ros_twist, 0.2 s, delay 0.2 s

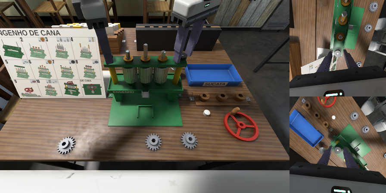R 502 -130 242, 0 0 -100, -61 79 0, 49. L 502 126 244, 0 0 -100, -96 -28 0, 49. Base. Head 0 55. Camera 142 0 509, 57 0 -82, 0 -100 0

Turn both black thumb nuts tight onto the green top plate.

right_twist: {linear: {x: 0.000, y: 0.000, z: -0.002}, angular: {x: 0.00, y: 0.00, z: 0.00}}
right_gripper: {position: 0.009}
left_twist: {linear: {x: 0.000, y: 0.000, z: 0.000}, angular: {x: 0.00, y: 0.00, z: 0.00}}
left_gripper: {position: 0.009}
cmd_vel: {linear: {x: 0.000, y: 0.000}, angular: {z: 0.00}}
head: {pan: 0.00, tilt: 0.00}
